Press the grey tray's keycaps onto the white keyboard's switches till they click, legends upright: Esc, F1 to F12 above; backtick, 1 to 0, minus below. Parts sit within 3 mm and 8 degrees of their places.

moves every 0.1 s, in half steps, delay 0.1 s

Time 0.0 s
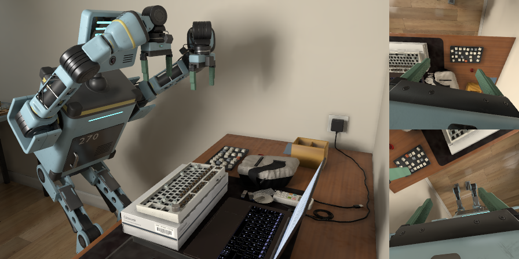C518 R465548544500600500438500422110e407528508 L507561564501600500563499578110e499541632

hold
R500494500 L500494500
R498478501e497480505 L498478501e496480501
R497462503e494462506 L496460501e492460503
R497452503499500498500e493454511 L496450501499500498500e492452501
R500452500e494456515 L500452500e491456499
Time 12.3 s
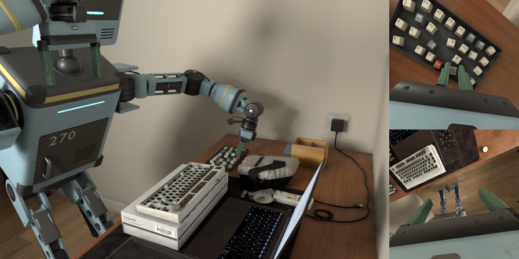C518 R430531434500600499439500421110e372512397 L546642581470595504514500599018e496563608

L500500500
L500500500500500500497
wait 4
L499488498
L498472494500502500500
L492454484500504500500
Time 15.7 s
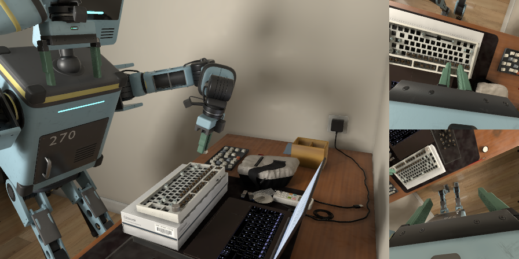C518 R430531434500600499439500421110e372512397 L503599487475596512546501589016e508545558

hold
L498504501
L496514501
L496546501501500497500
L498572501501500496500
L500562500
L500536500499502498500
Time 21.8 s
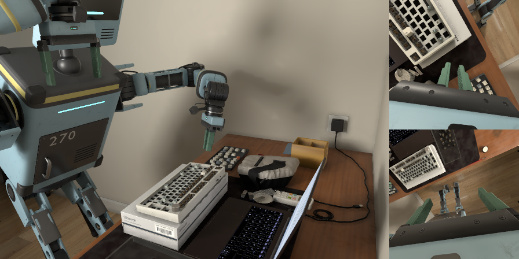C518 R430531434500600499439500421110e372513397 L509614528482597481460510591019e494555611

L521544601489434512500
L519556595488434515500
L518562585487436517500
L515562564488438521500
L515556544488444521500
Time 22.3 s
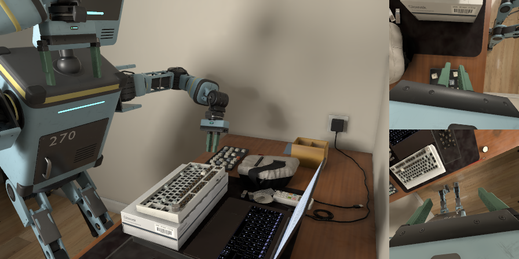C518 R430531434501600499439500421110e372513397 L514627550486591462417510554019e477561629

L510546524491454518500
L506534511494466513500
L503522503496482508500
L501514502
hold
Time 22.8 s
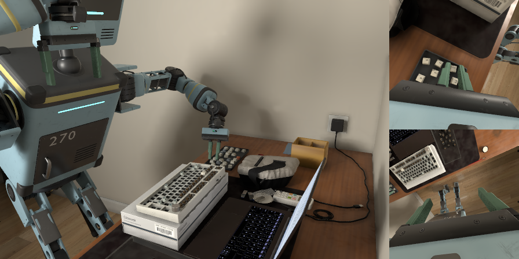C518 R430531434501600499439500421110e372513397 L516637555488587452403500524019e472561633

L499502498
hold
L500502500
hold
hold
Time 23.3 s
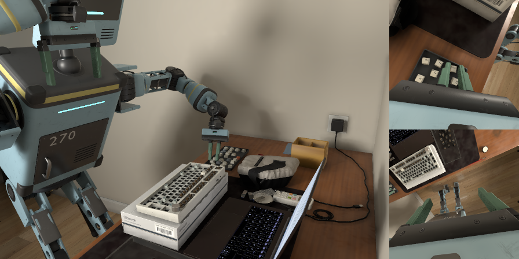C518 R430531434500600499439500421110e372513397 L516637554488587452403500525019e472561633

hold
L497500499
L497502499500498500500
L498508501
L498514501
L500516500
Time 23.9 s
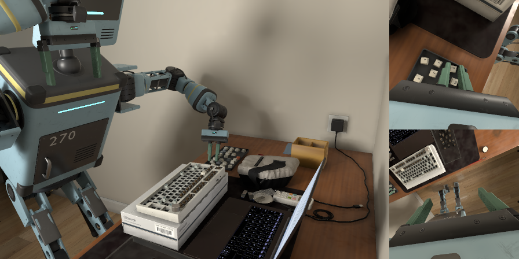C518 R430531434500600499439500421110e372513397 L515638554488587452403500524019e472561633

L502514499
L500510500
hold
L500502500
L500500500500500500497
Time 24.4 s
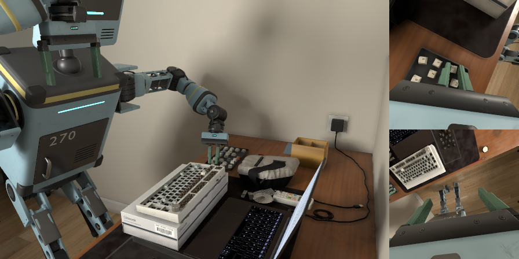C518 R430531434500600499439500421110e372513397 L515641554488587452403500524019e473561632

L500500500500500500496
hold
L500500500500500500497
hold
L500500500500500500496
L500500500500500500508
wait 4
L499488498
L499474492e489506504
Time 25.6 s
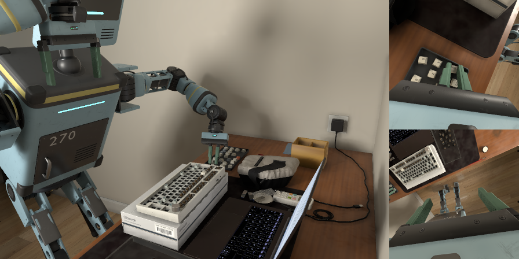C518 R430531434500600499439500421110e372513397 L515640554488587452403500524015e473561632

L497458478502492499500
L491448461504482501500
L485444436507474502500
L483440411508468499500
L480444397508466499500
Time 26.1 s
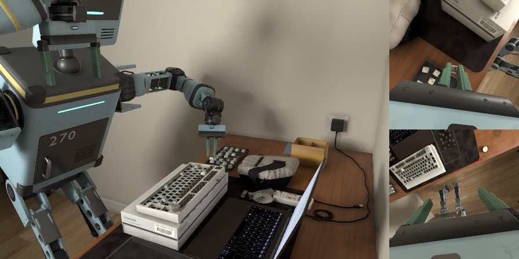C518 R430531434500600499439500421110e372513397 L513628543496589454400500509015e473561632

L478452391506464500500
L476460390504464499500
L476464390502462499500
L477468387502462499500e581472397
L477470387501464497500
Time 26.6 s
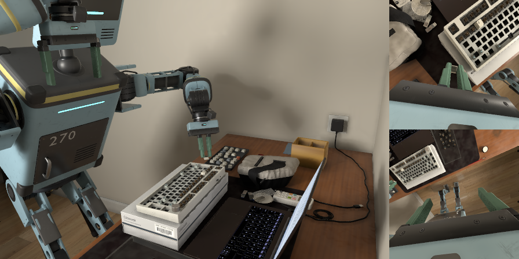C518 R430531434500600499439500421110e372512397 L506616513511591459403501476015e491558615

L477472387501464496500
L475476386499462498500
L475480386497462497500
L474482384494464496500e525478348
L474486384494464496500
